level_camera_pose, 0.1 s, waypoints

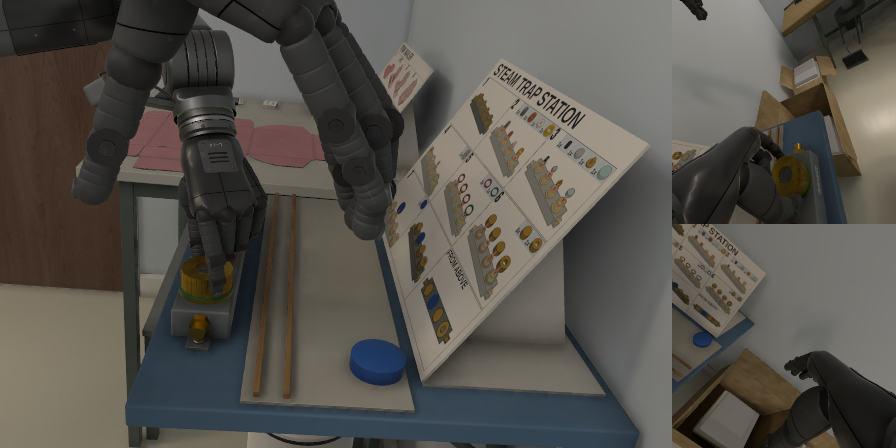R -37 104 260, 0 100 0, 99 0 12, 96, tips 15 -12 123, 21 106 124, 4 106 125, -13 107 122, -28 104 102. L -101 325 573, 1 100 1, -44 0 90, 32, tips 16 -15 124, 14 -79 125, 6 -45 63, -10 -43 56, -22 -42 51. Base. Camera 386, 5 41 91, 99 -11 0
R491526315500600500599500512096t500500500i500500500m500500500r500500500l500500500 L475581393501600501456500590032t500500500i500500500m500500500r500500500l500500500 B500500500

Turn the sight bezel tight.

L476576393501600501456500590035t500503500i500498500r501500500l501501501
